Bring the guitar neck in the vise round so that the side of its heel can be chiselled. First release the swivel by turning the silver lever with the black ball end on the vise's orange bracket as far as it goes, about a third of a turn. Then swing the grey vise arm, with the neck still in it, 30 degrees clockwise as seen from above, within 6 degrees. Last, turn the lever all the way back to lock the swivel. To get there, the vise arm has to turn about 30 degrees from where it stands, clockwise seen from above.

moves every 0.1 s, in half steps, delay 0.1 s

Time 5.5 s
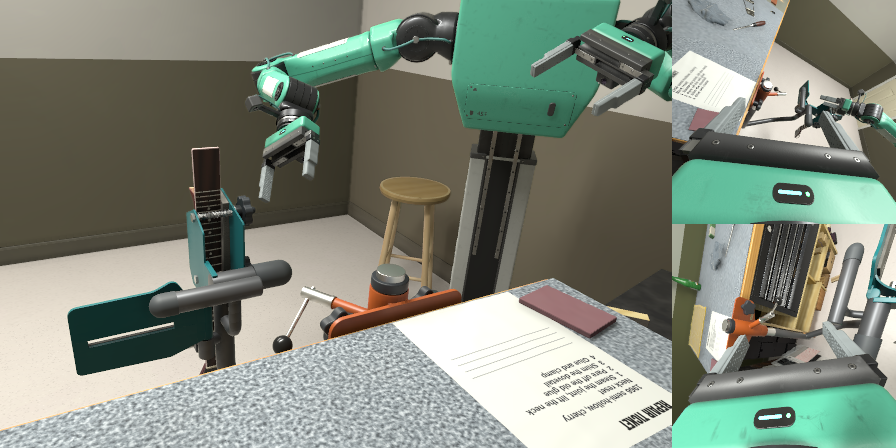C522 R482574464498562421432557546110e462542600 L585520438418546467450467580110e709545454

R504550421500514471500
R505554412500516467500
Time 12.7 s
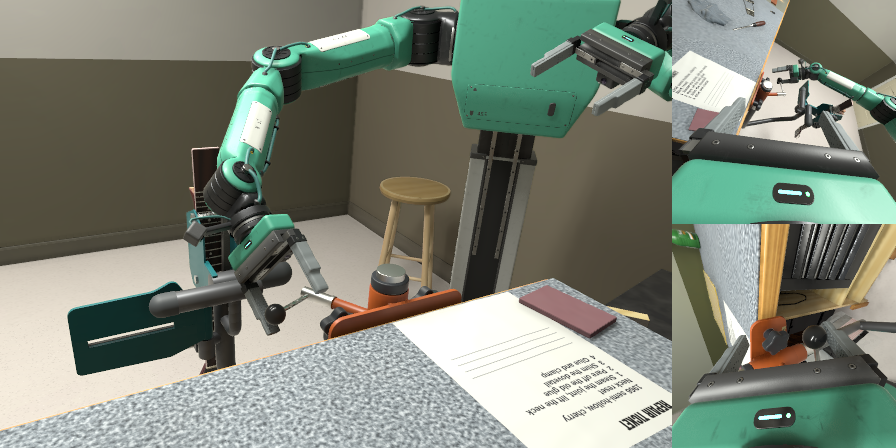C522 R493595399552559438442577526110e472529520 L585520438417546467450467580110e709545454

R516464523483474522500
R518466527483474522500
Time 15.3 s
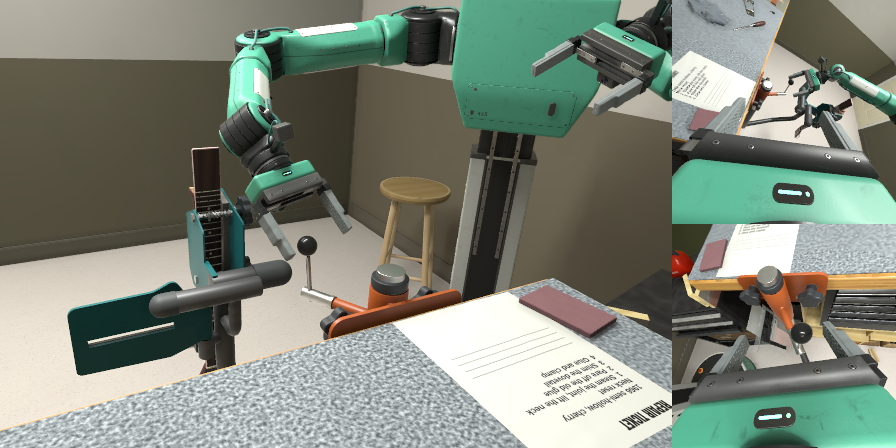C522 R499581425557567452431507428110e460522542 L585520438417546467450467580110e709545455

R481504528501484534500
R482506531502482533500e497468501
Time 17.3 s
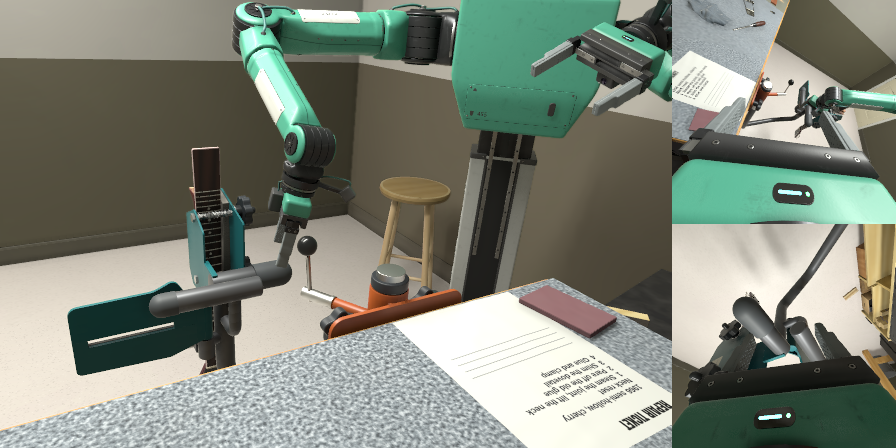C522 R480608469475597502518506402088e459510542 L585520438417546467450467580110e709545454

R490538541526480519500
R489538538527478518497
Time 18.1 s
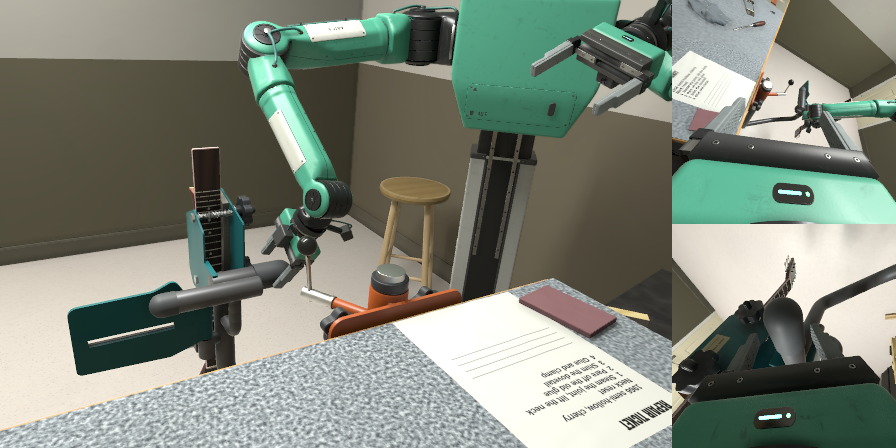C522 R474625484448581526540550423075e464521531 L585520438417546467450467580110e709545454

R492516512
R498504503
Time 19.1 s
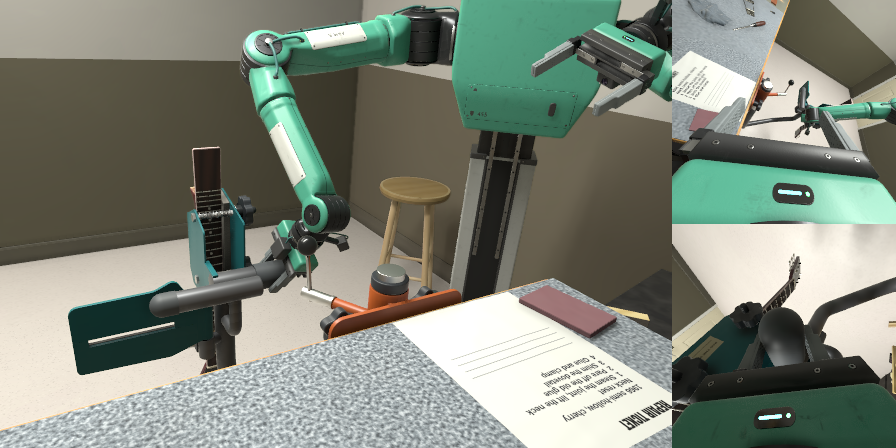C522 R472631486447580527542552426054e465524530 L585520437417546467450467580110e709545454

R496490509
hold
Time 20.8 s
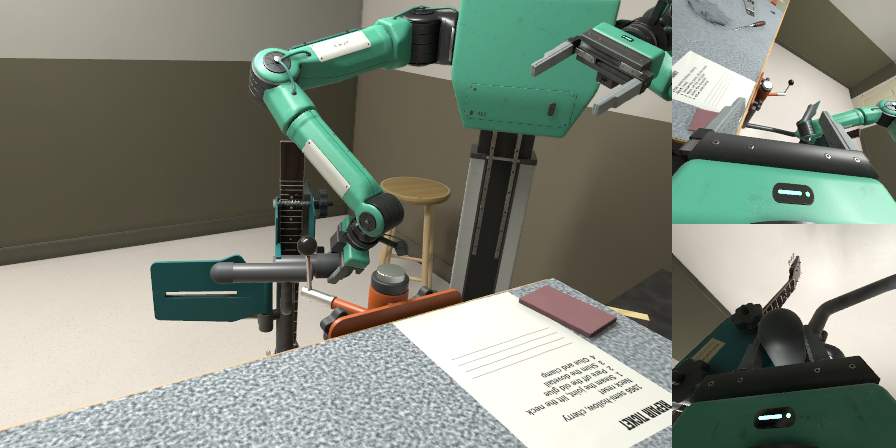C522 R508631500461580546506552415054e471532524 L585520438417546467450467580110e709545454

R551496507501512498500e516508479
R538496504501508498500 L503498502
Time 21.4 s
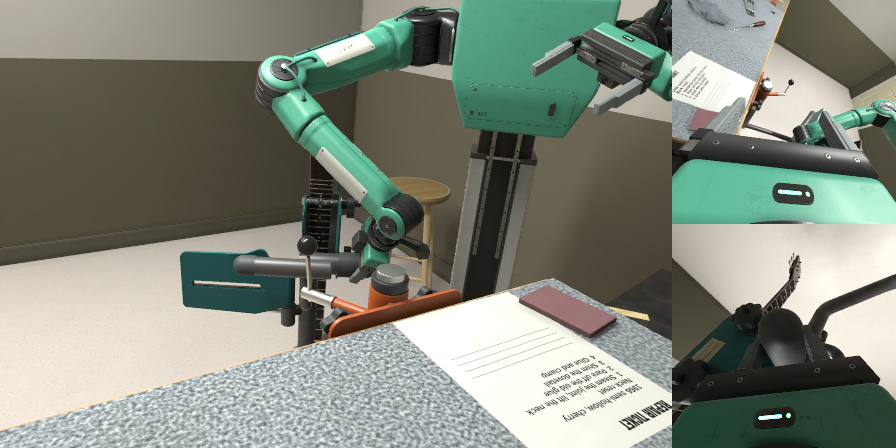C522 R518631501467580551496552415054e474535520 L585520438417546467450467580110e709545454

R502494501501498498532
R502490501
R501490498
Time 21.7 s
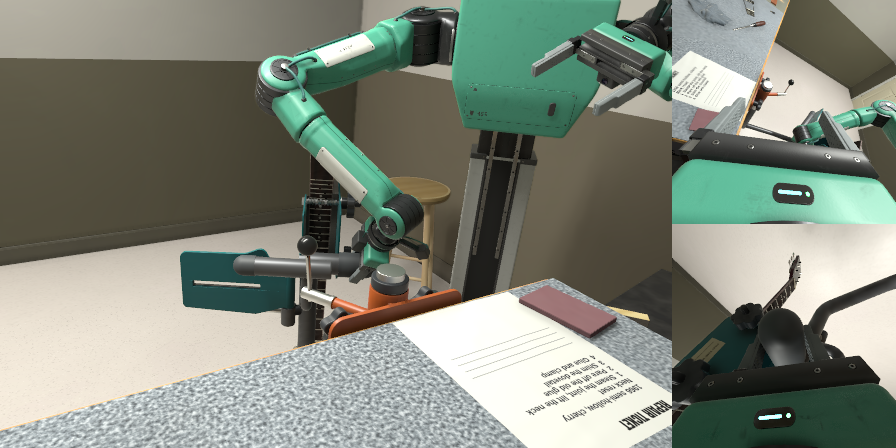C522 R519631501467580551497553415058e474535520 L585520438417546467450467580110e709545454

R501494498
R501492498
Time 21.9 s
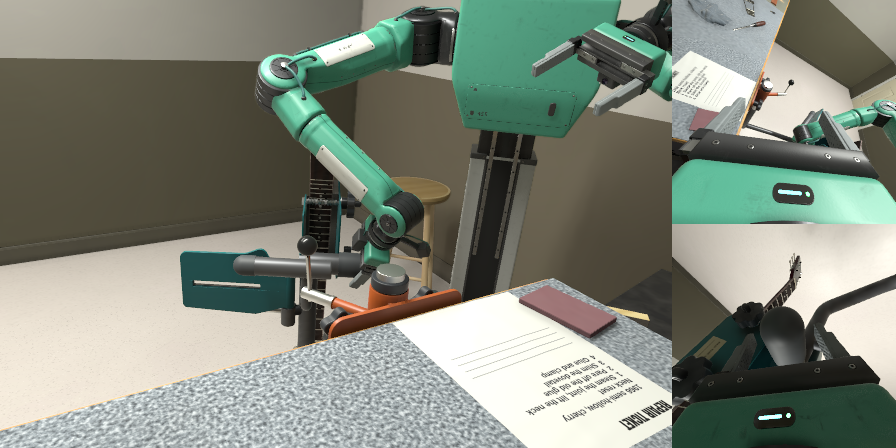C522 R519630501467580551497553415086e474535520 L585520438417546467450467580110e709545454

R499488494
R499470483496502495500
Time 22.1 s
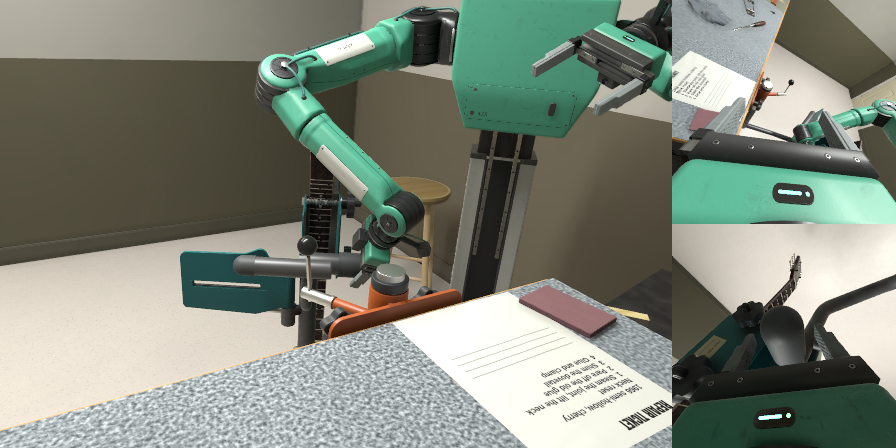C522 R519629501467580551498553415086e474534520 L585520438417546467450467580110e709545454

R499450468489506491500
R498436456484512485500
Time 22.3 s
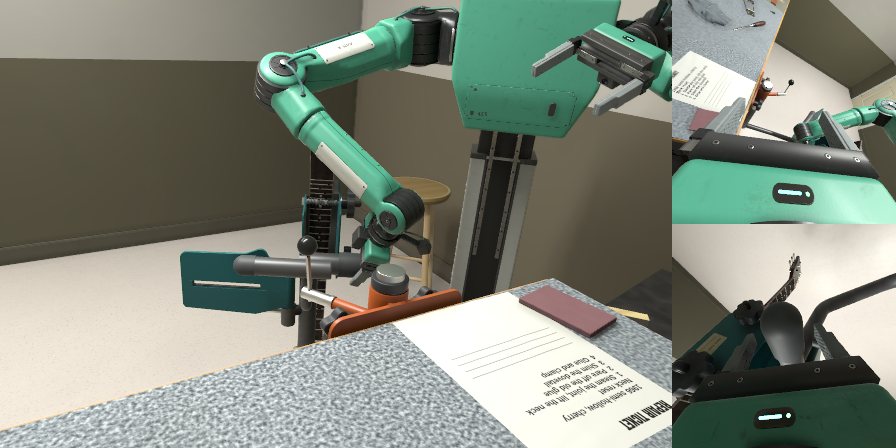C522 R519626499469581550498552415086e473533520 L585520437417546467450467580110e709545454

R495432449480518480500
R491438451477520477500
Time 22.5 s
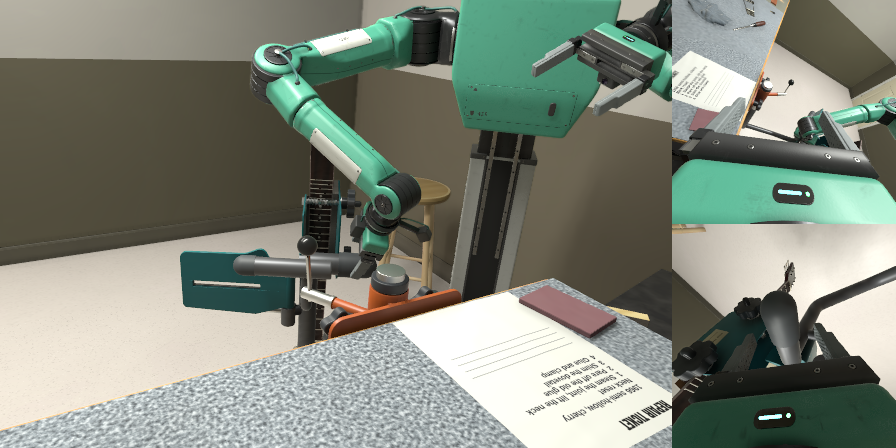C522 R518619494475585546497547412086e470529523 L585520438417546467450467580110e709545454

R486444452477522477500
R482454455479522477500
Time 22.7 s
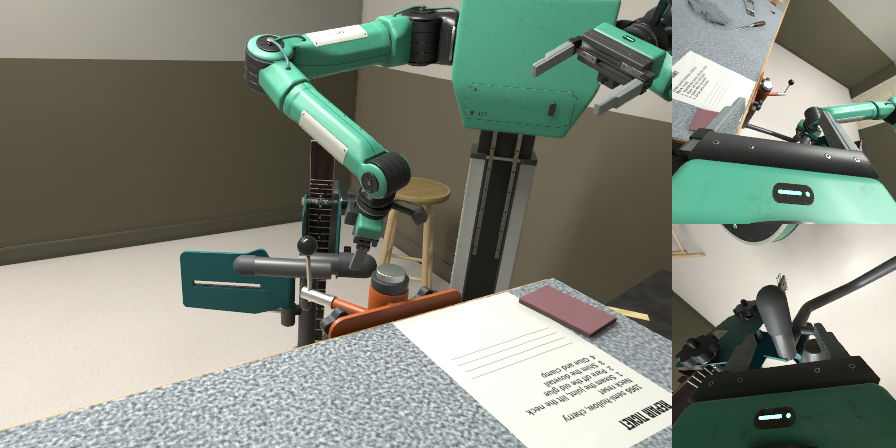C522 R517612488486591540494539408086e466525528 L585520438417546467450467580110e709545454

R480460454481524478507
R478466454481524478500
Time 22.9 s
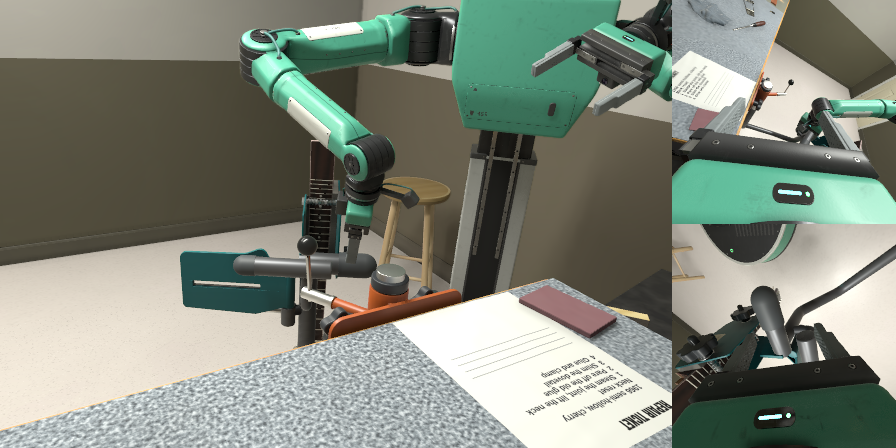C522 R515607483498594533489532406086e463522534 L585520438417546467450467580110e709545454

R476468453481526478509
R474472452484526477500
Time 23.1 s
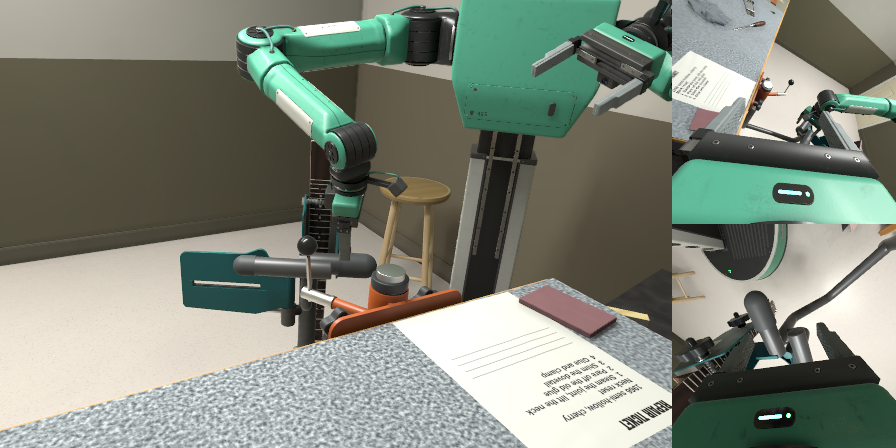C522 R513603477509596526483527405093e461521538 L585520438417546467450467580110e709545454

R472476448484526477506e492494519
R471476445483526479500
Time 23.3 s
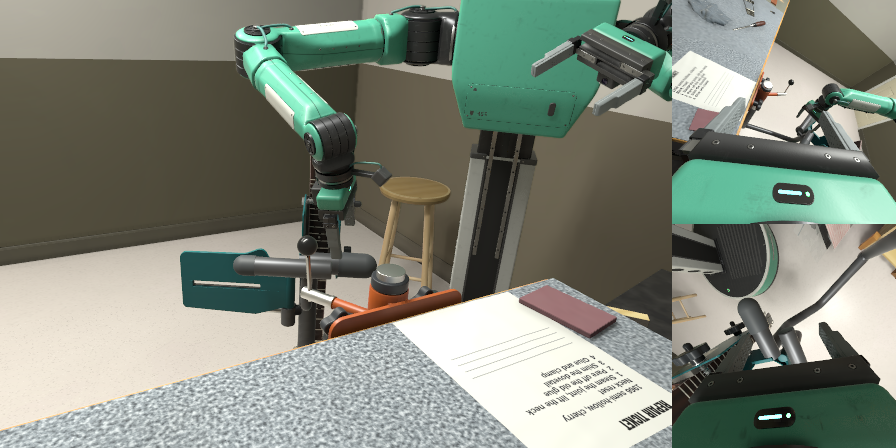C522 R510600472519596518475523406099e460521542 L585520438417546467450467580110e709545454

R470474440482528481505
R470474437483528479500
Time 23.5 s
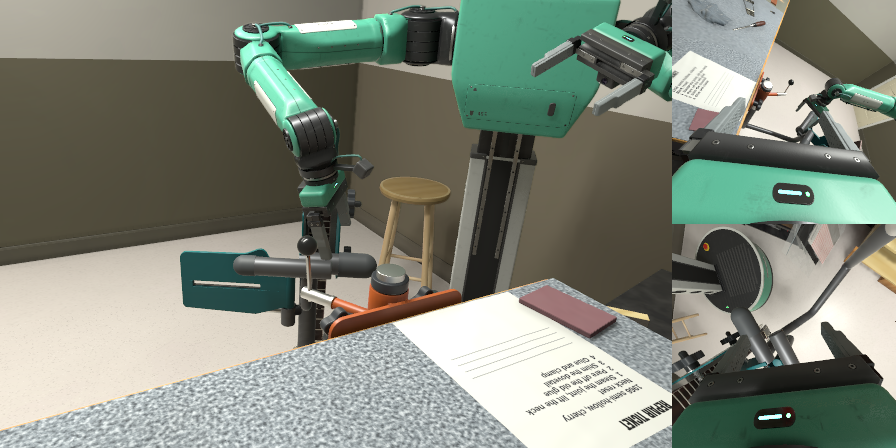C522 R506598465529595510468519407105e459520544 L585520438417546467450467580110e709545454

R470474432483528479500
R472474429482528481500
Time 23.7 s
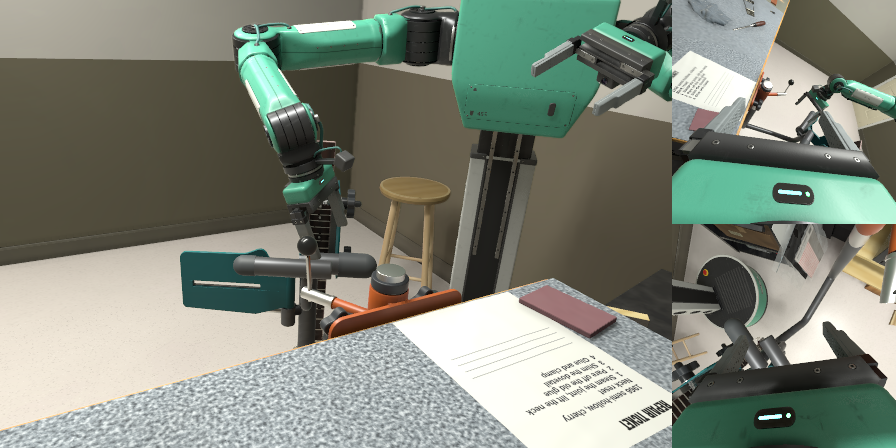C522 R503595458537593500459516410110e458521546 L585520438417546467450467580110e709545454

R475474426482528481500
R477472422483528482500
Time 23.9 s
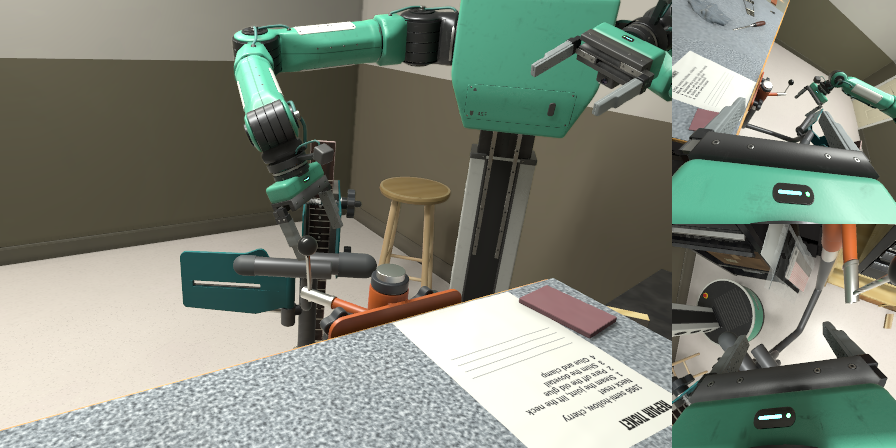C522 R499592450544589490451514414110e459522545 L585520438417546467450467580110e709545454

R478470421483528482500
R482472421482526481500
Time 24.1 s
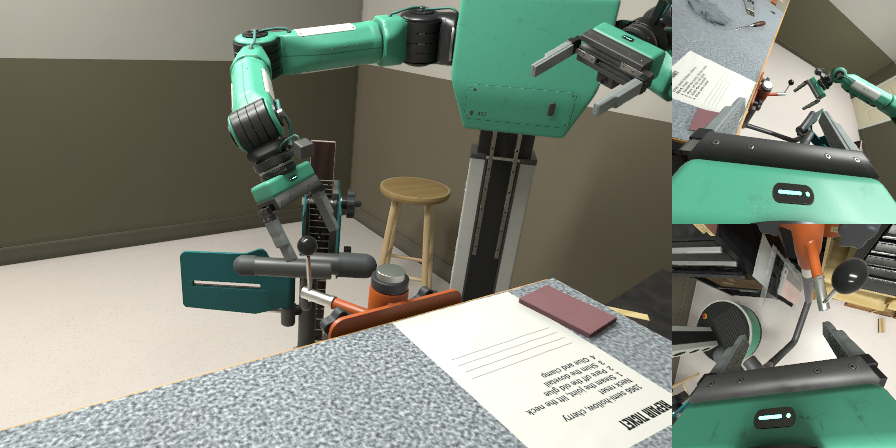C522 R497589441549585479443513419110e459524544 L585520438417546467450467580110e709545454

R484474422480526480500e513518473
R489478426480526480500e514518476
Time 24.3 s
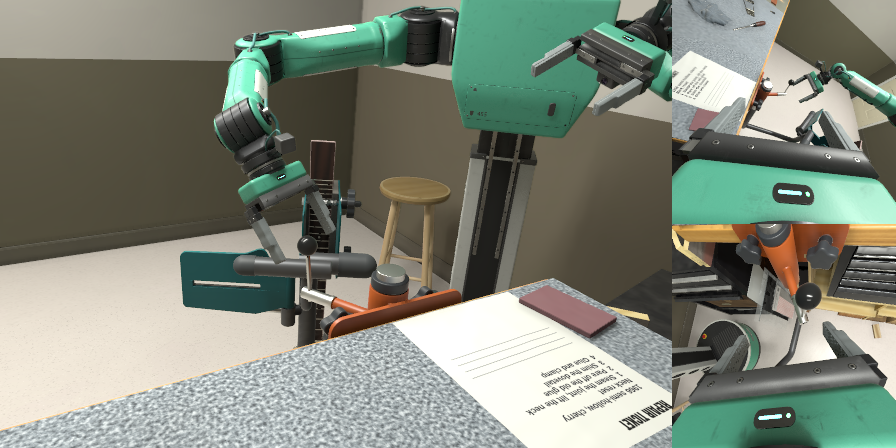C522 R494586432552579469436513424110e460525541 L585520438417546467450467580110e709545454

R495482432480524480500
R503490445484518485500
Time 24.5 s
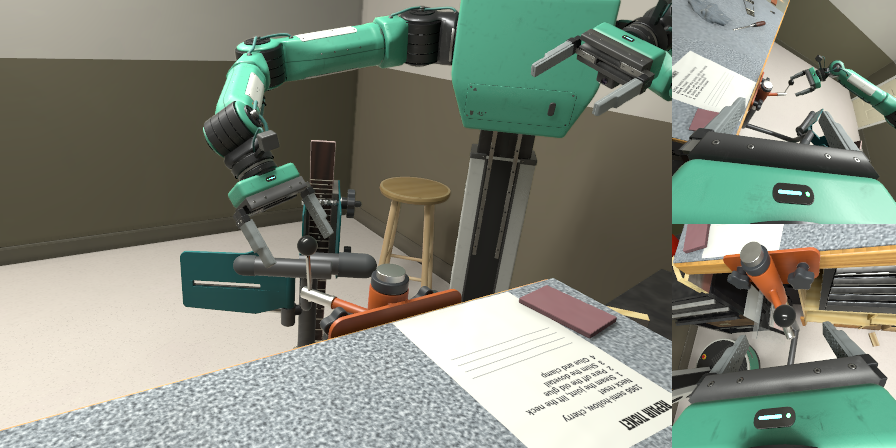C522 R492584424555572458430513430110e462527539 L585520438417546467450467580110e709545454

R508500459489512491500
R507500478493506496500
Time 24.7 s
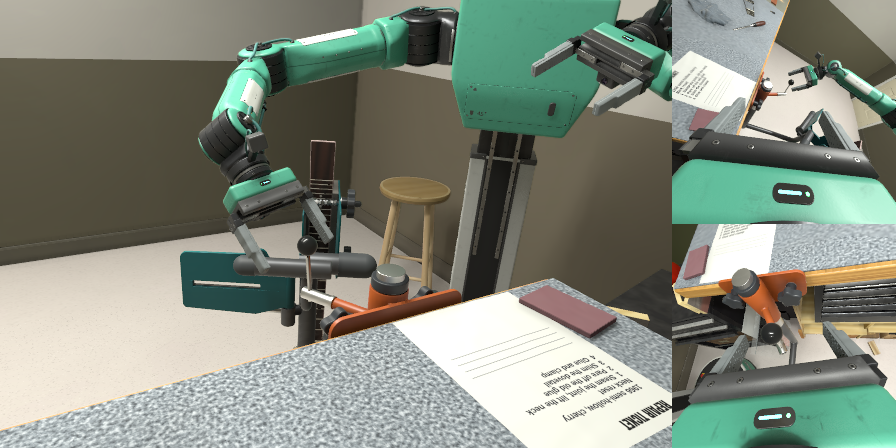C522 R492583417556566450426514435110e463530537 L585520438417546467450467580110e709545454

hold
hold
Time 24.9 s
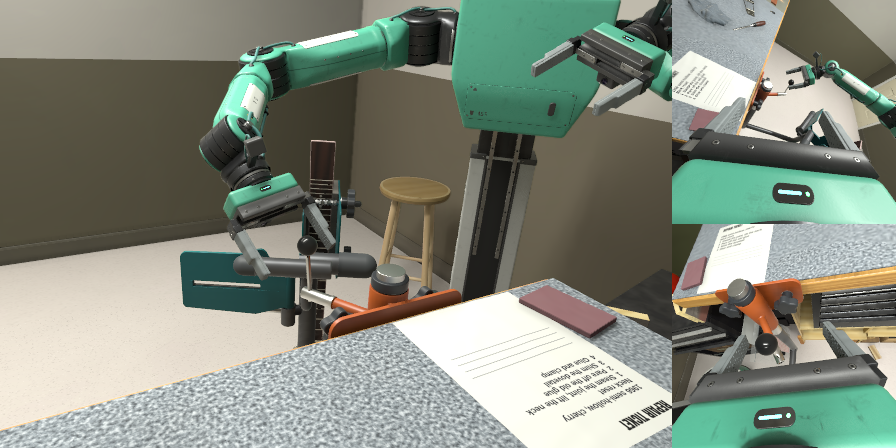C522 R493584414556563447424514436110e464531536 L585520437417546467450467580110e709545454

hold
hold
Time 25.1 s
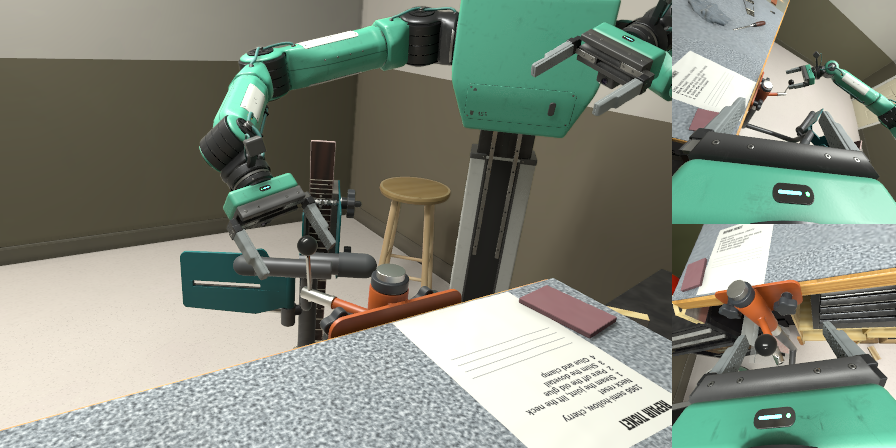C522 R493583414556563446424513436110e464532536 L585520438417546467450467580110e709545454

Re500484488
Re498466484
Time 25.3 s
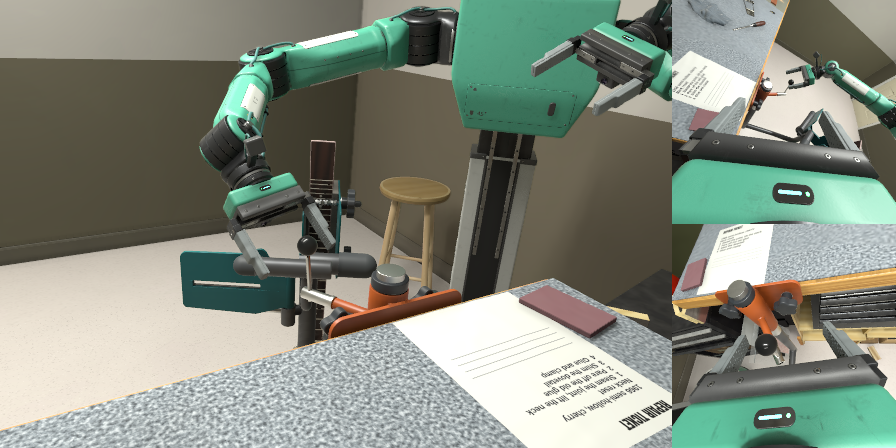C522 R493583414556563446424513436110e464532536 L585520438417546467450467580110e709545454

Re499462483
Re501462484
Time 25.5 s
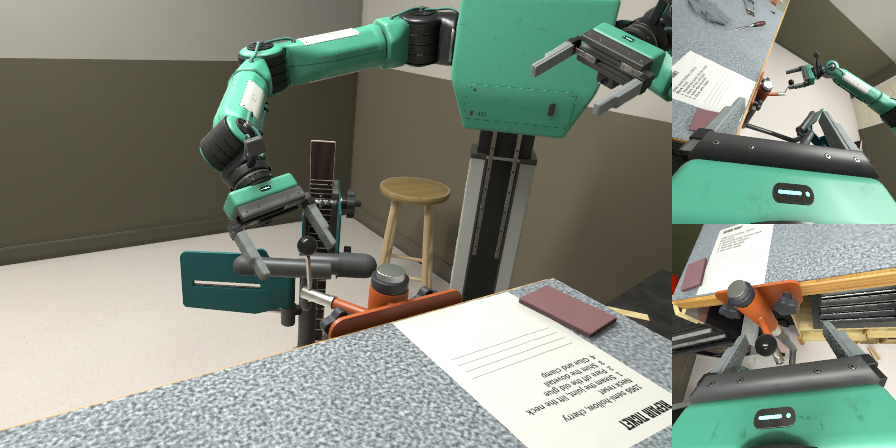C522 R493583414556563446424513436110e464528535 L585520438417546467450467580110e709545454

Re502462482
Re504464479
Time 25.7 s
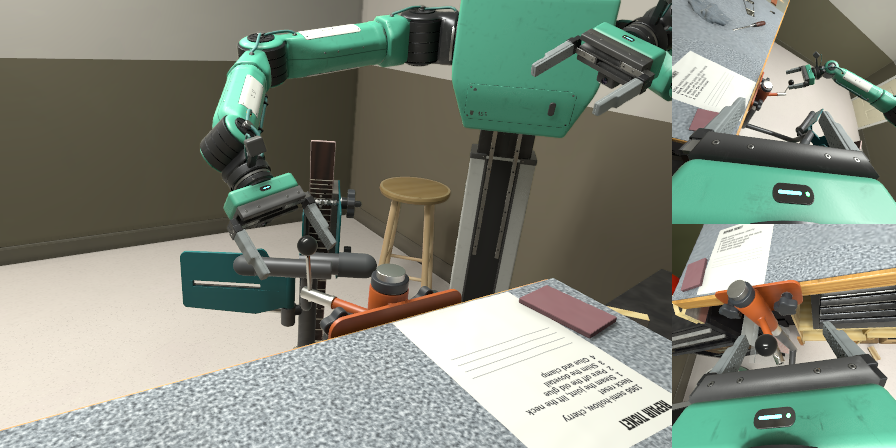C522 R493583414556563446424513436110e463523534 L585520438417546467450467580110e709545454

R502496501e506466480
Re507468478
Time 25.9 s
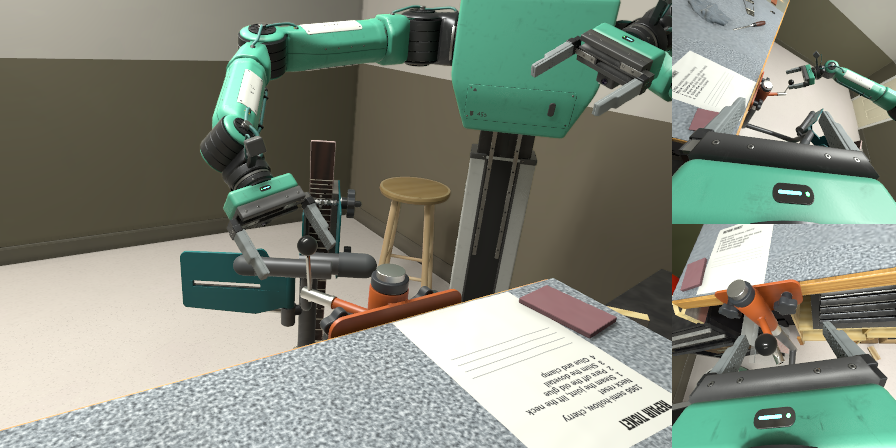C522 R493584414556563446424514436110e463519533 L585520438417546467450467580110e709545454

Re508470477
hold
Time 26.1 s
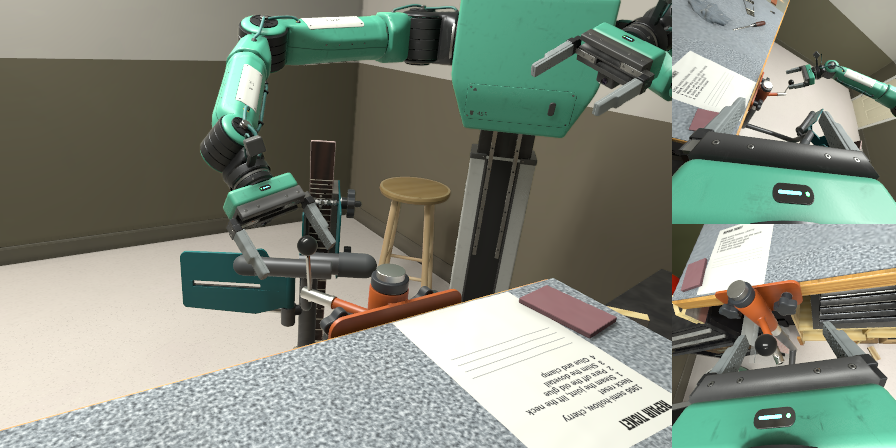C522 R493583414556563446424514436110e464515531 L585520438417546467450467580110e709545454

hold
hold
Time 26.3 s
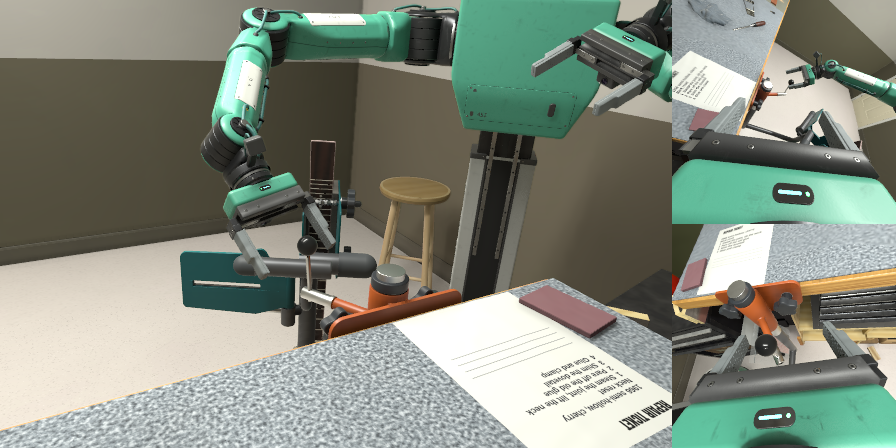C522 R493583414556563446424514436110e464512530 L585520438417546467450467580110e709545454

R497498498
R492498494
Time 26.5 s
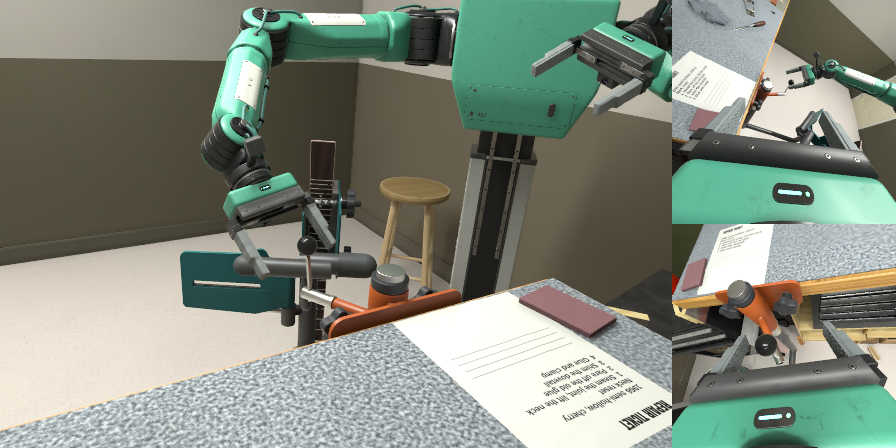C522 R493583414556563446424514436110e464512530 L585520438417546467450467580110e709545454

R491500492
R489500491501502498500
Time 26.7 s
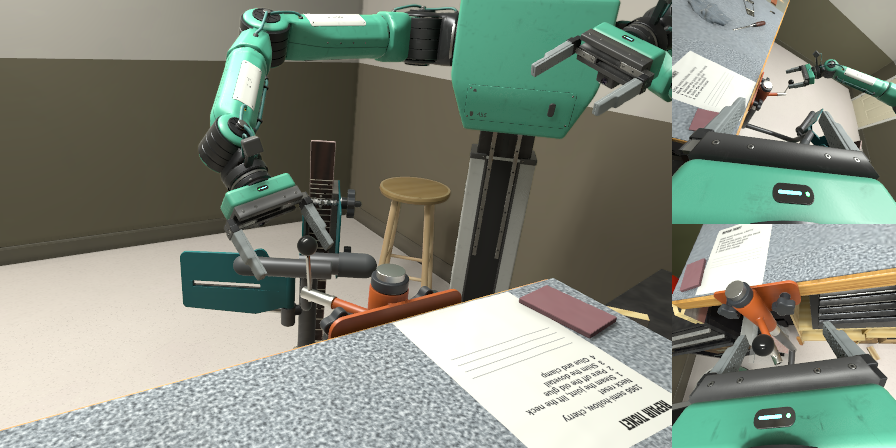C522 R492583413556563446424514436110e464513529 L585520438417546467450467580110e709545454

R488506490507510493500
R483510489514520486500
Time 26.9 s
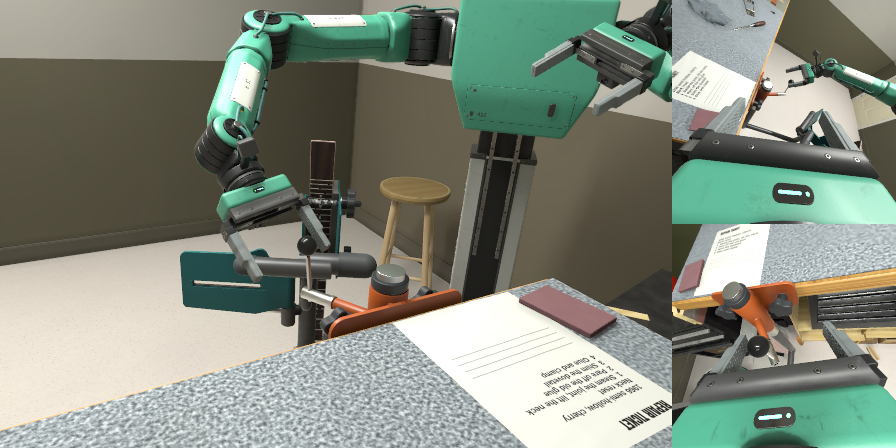C522 R491584412556563446424514437110e465514528 L585520438417546467450467580110e709545454

R482514488517524482500
R482516488518526480500
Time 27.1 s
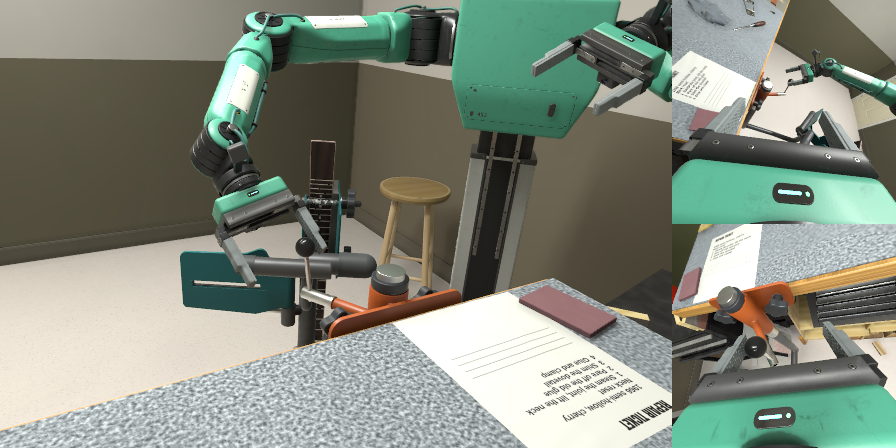C522 R489585411556563446421522443110e466515527 L585520438417546467450467580110e709545454

R483518489518528480500
R485520490517528482500
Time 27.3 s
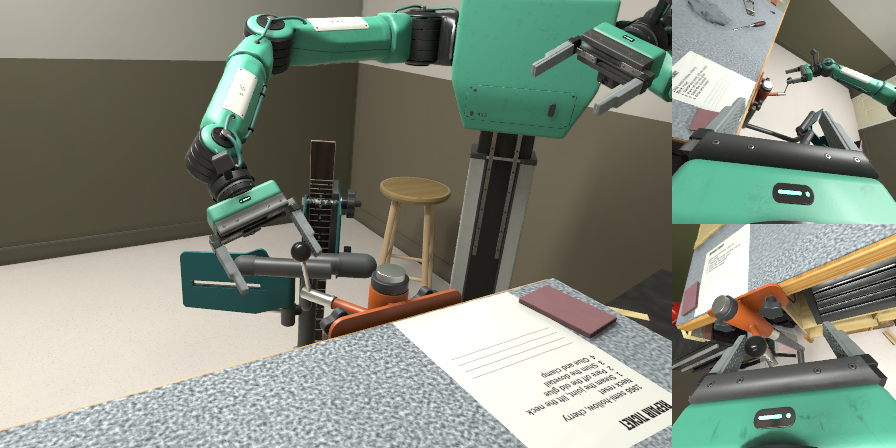C522 R487587409556562445418532453110e467516525 L585520438417546467450467580110e709545454

R488522490517526482500
R488526490518526480500
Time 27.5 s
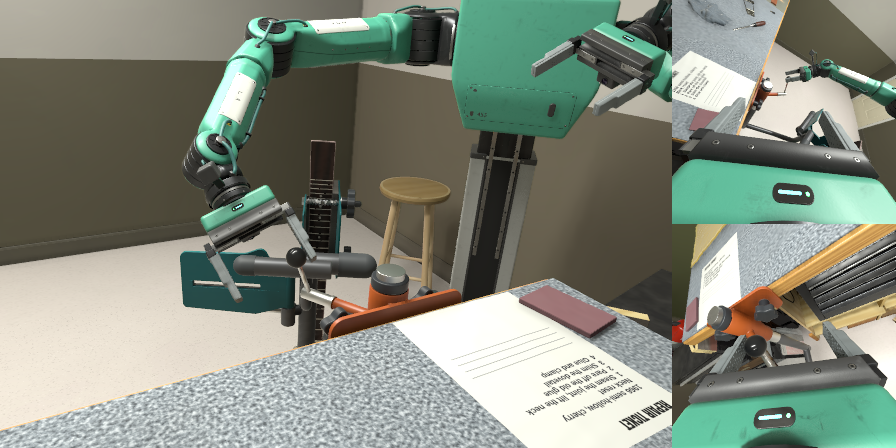C522 R485589408555561443416541464110e468517524 L585520438417546467450467580110e709545454

R488528490518526480500
R488532490518526480500
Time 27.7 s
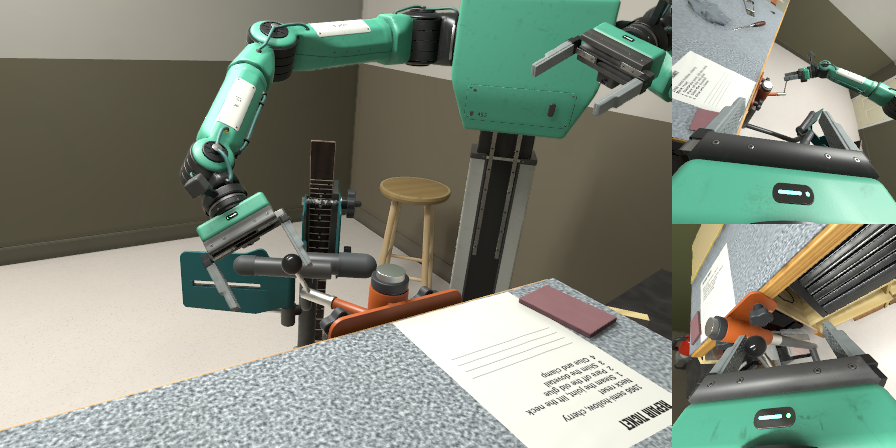C522 R483592407554561442417551476110e469519522 L585520438417546467450467580110e709545454

R491534492517526482500
R493536493517526482500
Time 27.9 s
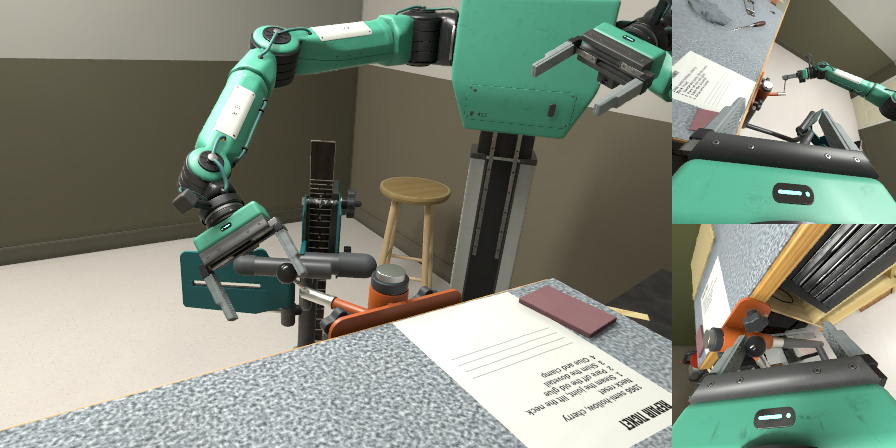C522 R482596405553561441420559488110e471522520 L585520438417546467450467580110e709545454

R495538497516526479500e522522478
R498540499516526479500e520524480
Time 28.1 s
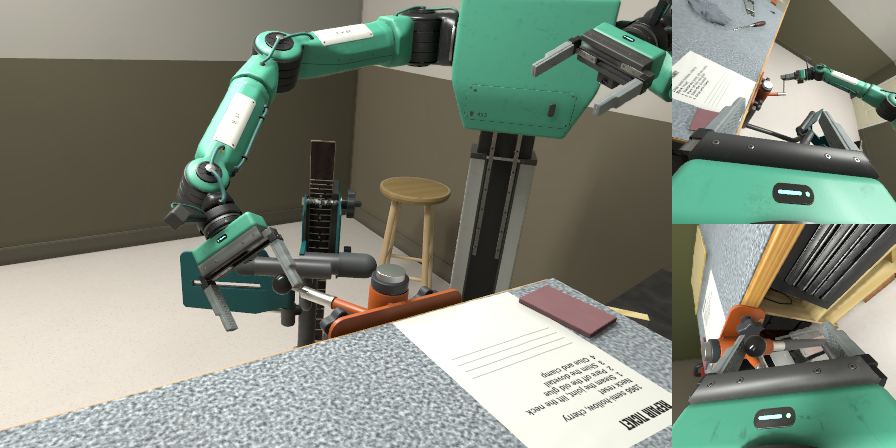C522 R481600404552560440424565500110e472524519 L585520438417546467450467580110e709545454

R499542502516524479500
R500544507517524478500
